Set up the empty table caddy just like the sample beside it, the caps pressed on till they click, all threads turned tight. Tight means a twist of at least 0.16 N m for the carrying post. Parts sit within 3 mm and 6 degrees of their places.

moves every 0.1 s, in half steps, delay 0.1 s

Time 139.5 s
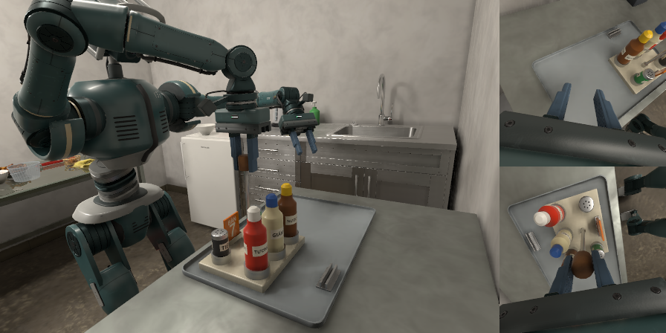C516 R498542400501600500420501560029e428470378 L544551462517574435403500475038e501516565

hold
R500500498500500500511
hold
hold
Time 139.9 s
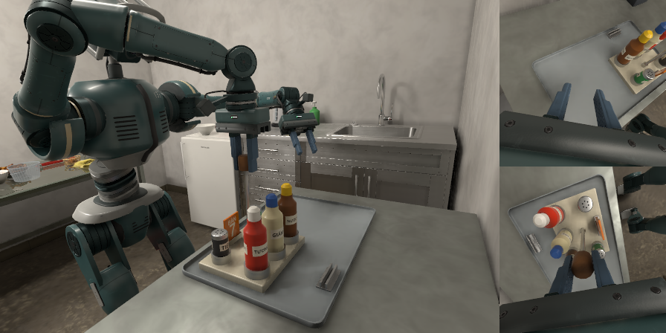C516 R498542400501600500421501561038e428470378 L544551462517574435403500475038e501516565

hold
R500500502500494500500
R500500502500470500500
R500500500500442500500
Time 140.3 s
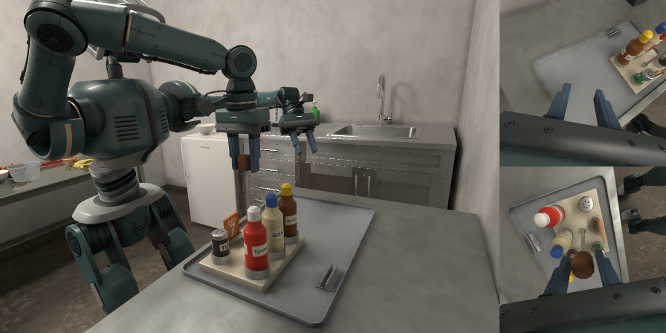C516 R498542400501600500416501554040e428470378 L544551462517574435403500475038e501516565

R500500498500416500500
R500500500500398500500e502518484
R500500500500392500500
R500500500498390500500
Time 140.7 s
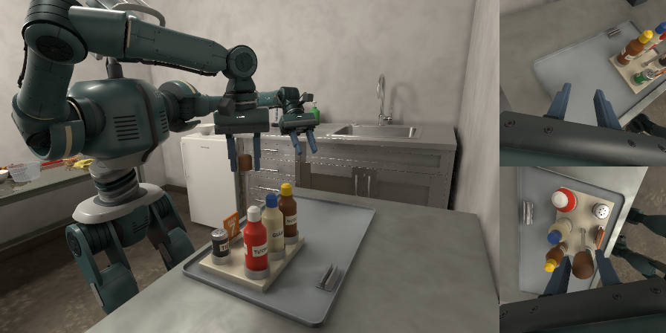C516 R498542400500600500401500488040e428474374 L544551462517574435403500475038e501516565

R500500500498390498500
R500500500500388498500
R500500500500388500500
R500500500498390500500
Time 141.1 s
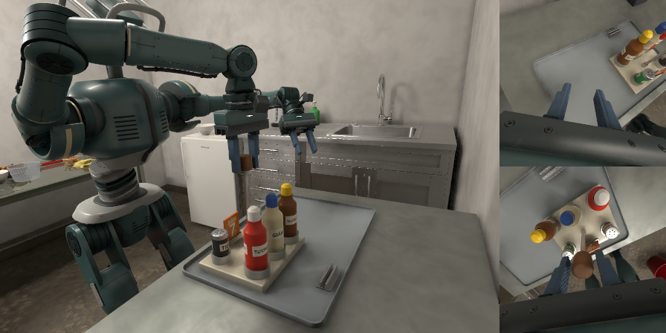C516 R498542400501600500432501427040e429478371 L544551462517574435403500475038e501516565

R500502502498390500500e503516492
R500500500500390500500
R500500500500390500500
R500500500500390500500
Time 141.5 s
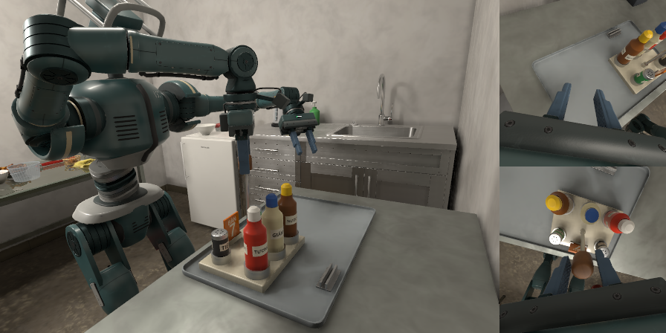C516 R498542400501600500515500401040e429483369 L544551462517574435403500474038e501516565

R500502500498390500500
R500500500500390498500e501512494
R500500500500390500500
R500498500500388500500
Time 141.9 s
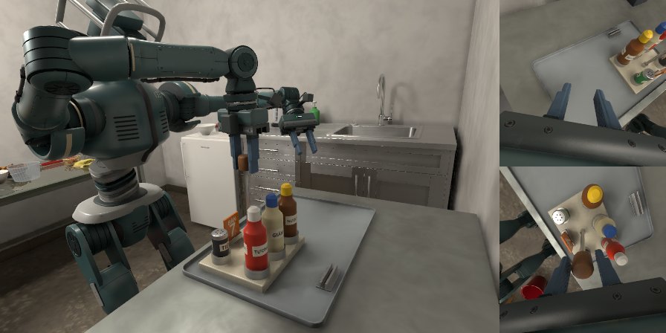C516 R498542400501600500575500434040e430486368 L544551462517574435403500475038e501516565

R500500500500388500500
R500500500500390498500
R500502500498390498500
R500502500498390500500
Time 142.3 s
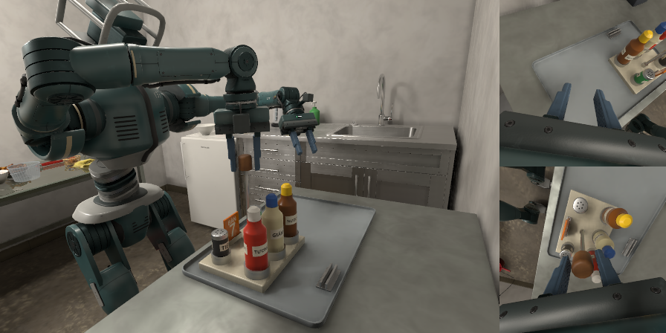C516 R498542400501600500600499508040e430490366 L544551462517574435403500475038e501516565

R500500500498390500500e502508498
R500500500500390500500
R500498500500388500500
R500500500500392500500
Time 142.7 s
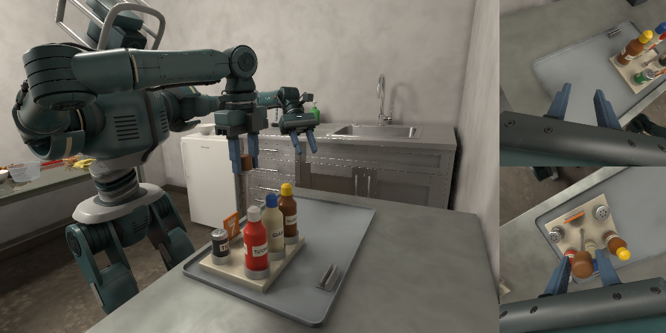C516 R498542400501600500563499577040e431492366 L544551462517574435403500475038e501516565

R500500500498406500500
R500500500498424500500
R500500500500454500500
hold
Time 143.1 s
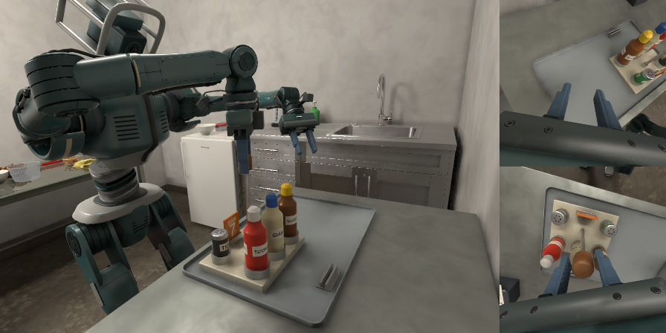C516 R498542400501600500504500600040e431495365 L544551462517574435403500475038e501516565

hold
hold
R500500500500500500484
hold
hold
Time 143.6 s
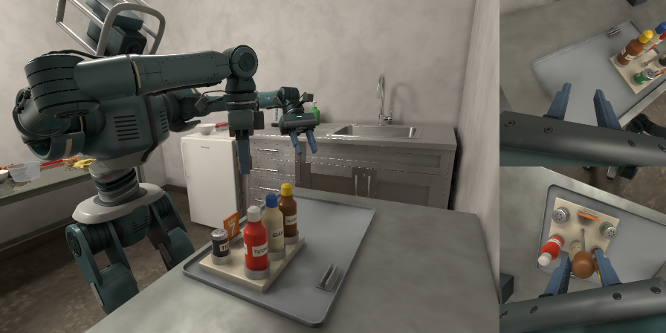C516 R498542400501600500503500600035e431495365 L544551462517574435403500475038e501516565

hold
R500500500500516500500
R500500500500544500493e498488502
R500500500500572500500
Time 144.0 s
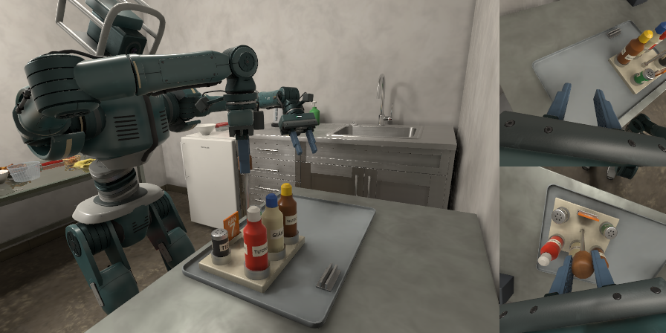C516 R498542400501600500507500600029e431495365 L544551462517574435403500474038e501516565

R500500500500594500504
R500500500500606500500
R500500500502610500500
R500500500502612500500
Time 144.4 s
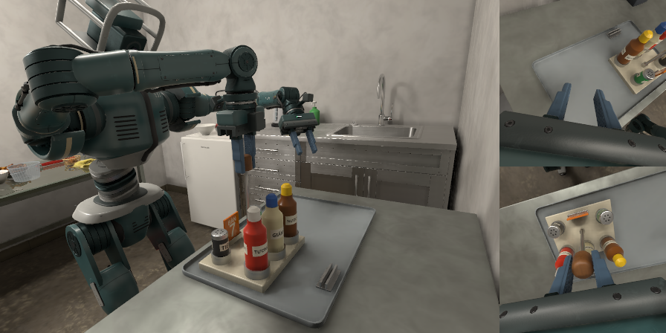C516 R498542400501600500571500570029e431492366 L544551462517574435403500475038e501516565

R500500500502612500500e496482503
R500500500502610500500
R500500500500610500500
R500500500500610500500
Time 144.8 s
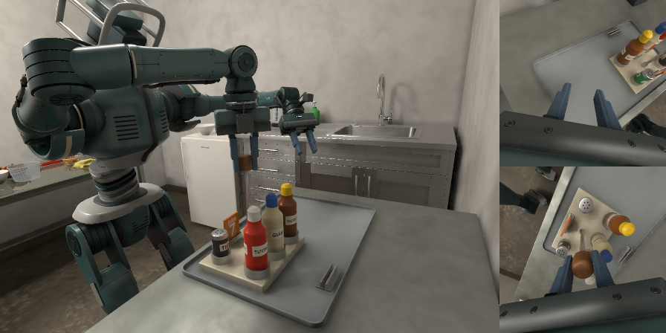C516 R498542400501600500600499507029e430490366 L544551462517574435403500475038e501516565

R500500500500610500500
R500500500502610500500e497480508
R500500500502612500500
R500500500502612502500
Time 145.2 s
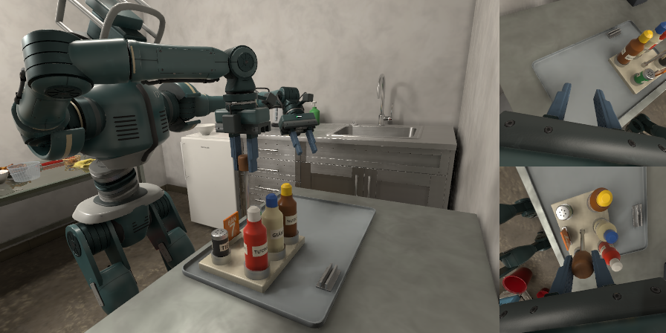C516 R498542400501600500575499434029e430487367 L544551462517574435403500475038e501516565

R500500500502610502500
R500500500502610500500
R500500500502610500500e497478510
R500500500502612500500
